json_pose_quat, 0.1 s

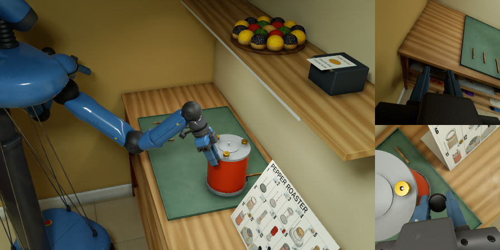R 170 -871 233, 8 -43 -90, -98 -22 2, 30. L 501 52 255, 61 -58 -54, -62 -78 13, 28. Base. Camera -902 -1330 1156, 73 40 -55, 48 -88 1
{"right": {"position": [0.170, -0.871, 0.233], "rotation": [0.146, 0.763, -0.607, 0.169], "gripper": 0.030}, "left": {"position": [0.501, 0.052, 0.255], "rotation": [0.212, 0.839, -0.260, 0.428], "gripper": 0.028}, "base": [0.000, 0.000, 0.000]}

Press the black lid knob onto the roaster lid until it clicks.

{"right": {"position": [0.196, -0.883, 0.267], "rotation": [0.146, 0.764, -0.605, 0.170], "gripper": 0.015}, "left": {"position": [0.502, 0.052, 0.254]}}
